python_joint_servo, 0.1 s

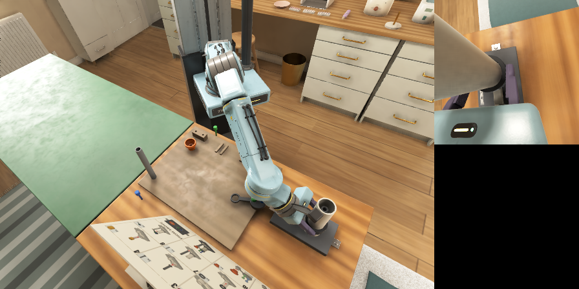R joints 16 63 16 61 -119 -35 -81, 841 -11 64, 63 48 -61, 60 -80 0, 58. Torso joints 477. Camera 978 -269 701, -62 14 -77, 31 95 -8
arm.servo_j([0.276, 1.095, 0.272, 1.065, -2.079, -0.619, -1.408])
arm.gripper.move(0.058)
torso.move(0.477)

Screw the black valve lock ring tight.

arm.servo_j([0.260, 1.022, 0.292, 1.240, -1.988, -0.278, -1.505])
arm.gripper.move(0.048)
